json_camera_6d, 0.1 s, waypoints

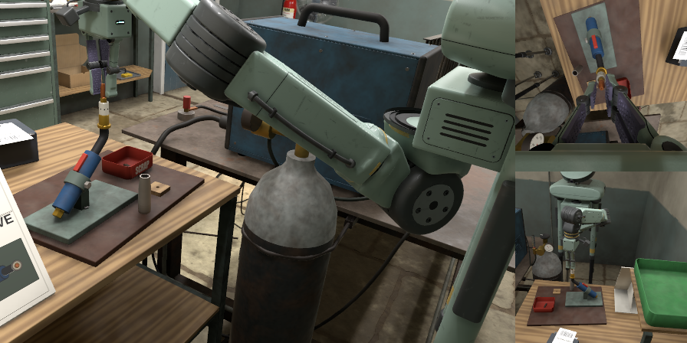R -280 -159 855, -12 90 42, -79 -34 51, 15. Camera 502, 12 -90 -42
{"arm": {"position": [-0.280, -0.159, 0.855], "rotation": [-0.605, 0.274, -0.747, -0.788, -0.343, 0.512], "gripper": 0.015}}

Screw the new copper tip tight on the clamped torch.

{"arm": {"position": [-0.284, -0.161, 0.855], "rotation": [0.055, 0.431, -0.901, -0.992, -0.083, -0.100], "gripper": 0.015}}
